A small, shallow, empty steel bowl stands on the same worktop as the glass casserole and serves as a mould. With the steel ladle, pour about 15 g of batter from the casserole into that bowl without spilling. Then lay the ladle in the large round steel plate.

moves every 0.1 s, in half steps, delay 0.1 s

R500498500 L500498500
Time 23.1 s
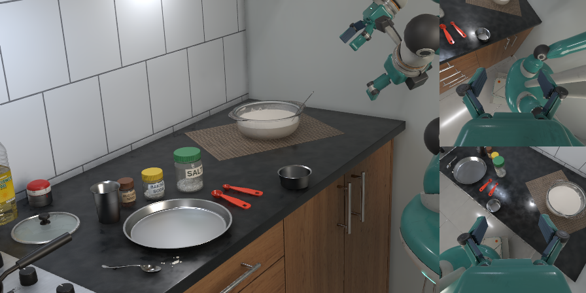C520 R581589684424565496494500600096e687579664 L585590576499559580593470523096e656568523

R500494507500502500500
R497490518500504500500
R490484538500510500500
R486480562500516500500
R484486582500522500500
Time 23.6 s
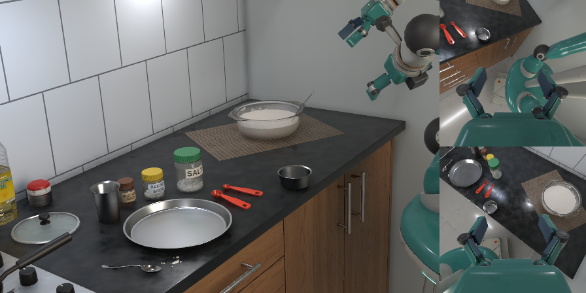C520 R579587690424565500499500600096e683576658 L585590576499559580593470523096e656568523

R482496597501526502500
R480514603501528502500
R482534602500528500500
R484554594500526500500
R486568585501522502500
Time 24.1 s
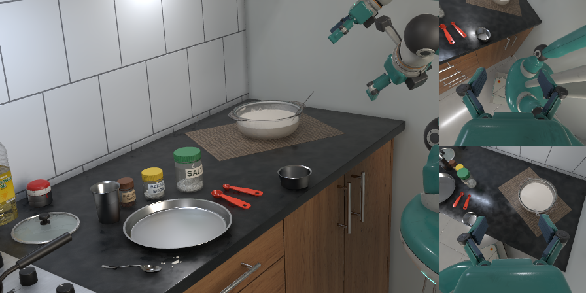C520 R574591716426565517522500597096e661566649 L585590576499559580593470523096e656568523

R488580577501520502500
R488586570500520500500
R486588562500518500500
R481584554500516500500
R479574543500514500500
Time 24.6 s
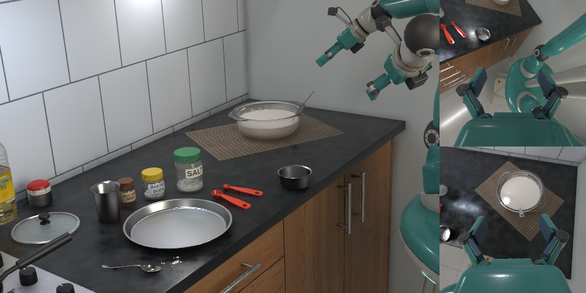C520 R571613735430565529539500592096e649564656 L585590576499559580593470523096e656568523

R476562531502510499500
R480544517502506499500
R485526509
R490510503
R496502500
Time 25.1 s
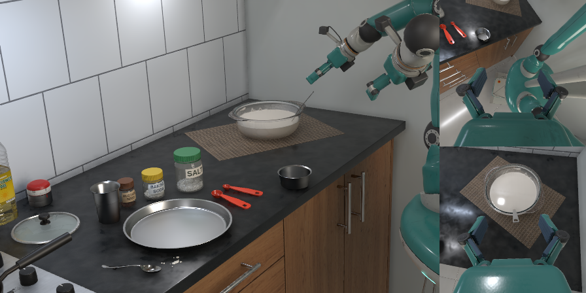C520 R566626742432565534545500589096e644565666 L585590576499559580593470523096e656568523

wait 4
R502496499
hold
hold
hold
R499504503500500500460
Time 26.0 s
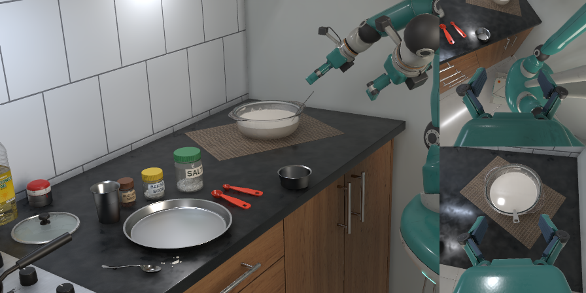C520 R565626742432565534545500589096e644565666 L585590576499559580593470523096e656568523

R496514505500500500460
R493530509500498500460
R491544512500494500460
R488552514500494500463
R485552514500496500500
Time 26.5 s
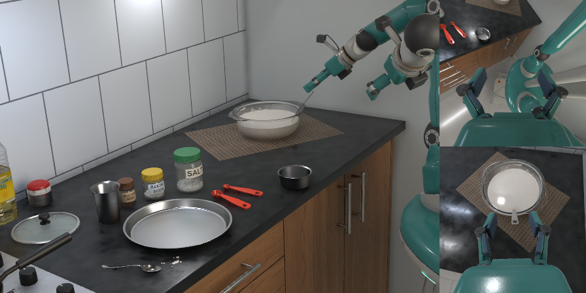C520 R564634744431565532542500591056e641566670 L585590576499559580593470523096e656568523

R486544511
R486532508501498502500
R490520506
R493512504
hold
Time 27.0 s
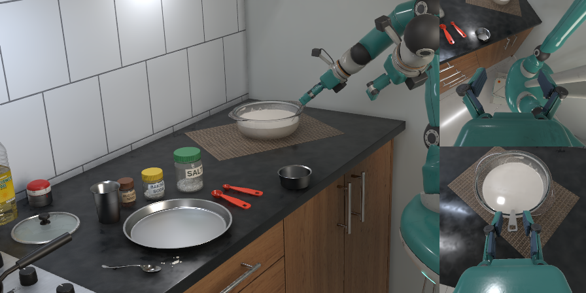C520 R560644747430564531540500591040e636568678 L585590576499559580593470523096e656568523

hold
hold
R502498499500500500460
hold
R500498500
hold
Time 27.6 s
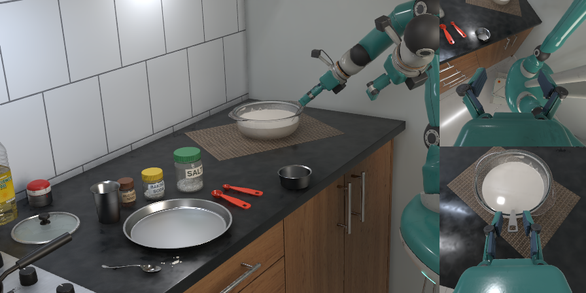C520 R560644746430564531540500591037e636568678 L585590576499559580593470523096e656568523

hold
hold
hold
hold
R500496500502498499500
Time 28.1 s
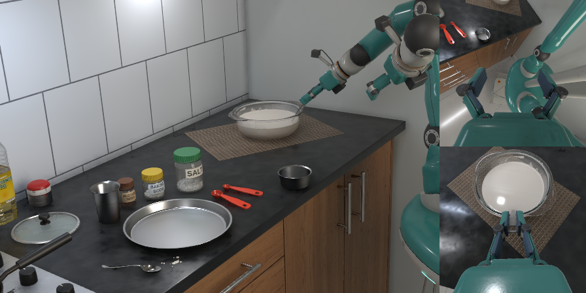C520 R560644746430564531540500591013e636568678 L585590576499559580593470523096e656568523

R500494500503496498500
R499492498509492495500
R496490498515486493500
R496488498521482492500
R496486498523478491500
